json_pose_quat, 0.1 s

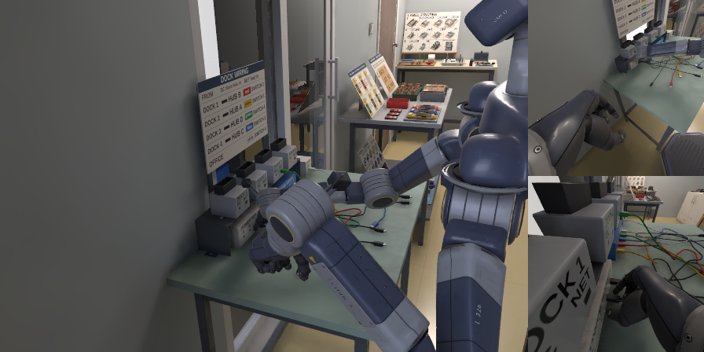R 696 -215 30, 56 -10 -82, -17 -99 0, 15, tips 14 26 124, 15 68 126, 6 44 72, -10 40 64, -22 39 59. L 364 302 273, -16 -34 -93, -91 42 0, 14, tips 15 -26 124, 16 -68 126, 6 -43 74, -10 -41 66, -21 -39 59. Base. Camera 119 891 714, 41 -83 -38, -90 -42 -6
{"right": {"position": [0.696, -0.215, 0.030], "rotation": [0.026, 0.951, -0.080, 0.298], "gripper": 0.015, "thumb": [0.014, 0.026, 0.124], "index": [0.015, 0.068, 0.126], "middle": [0.006, 0.044, 0.072], "ring": [-0.010, 0.040, 0.064], "little": [-0.022, 0.039, 0.059]}, "left": {"position": [0.364, 0.302, 0.273], "rotation": [0.161, 0.528, -0.827, 0.104], "gripper": 0.014, "thumb": [0.015, -0.026, 0.124], "index": [0.016, -0.068, 0.126], "middle": [0.006, -0.043, 0.074], "ring": [-0.010, -0.041, 0.066], "little": [-0.021, -0.039, 0.059]}, "base": [0.000, 0.000, 0.000]}

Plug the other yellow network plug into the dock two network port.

{"right": {"position": [0.692, -0.214, 0.035], "thumb": [0.015, 0.026, 0.124], "index": [0.015, 0.067, 0.126], "middle": [0.006, 0.044, 0.074], "ring": [-0.010, 0.040, 0.066]}, "left": {"rotation": [0.160, 0.528, -0.827, 0.104], "thumb": [0.015, -0.027, 0.124], "index": [0.015, -0.068, 0.126], "ring": [-0.010, -0.041, 0.065]}}
